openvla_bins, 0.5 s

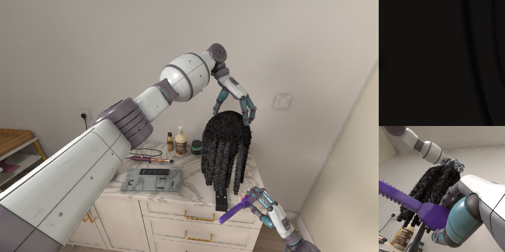R 276 328 715, -56 -23 80, -10 -94 -34, 53, tips 20 20 153, 30 93 154, 5 94 154. L 178 -40 683, -1 88 48, -83 -28 49, 119, tips 20 15 150, 31 -126 155, 5 -130 154. Base. Head 6 29. Camera 751, 0 -88 -48

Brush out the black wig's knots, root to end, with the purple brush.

125 46 79 143 130 139 82 128 128 128 128 128 128 128 128 128 128 128 128 129 108 116 231 129 128 127 127 128 128 128 128 128 128 128 128 128 128
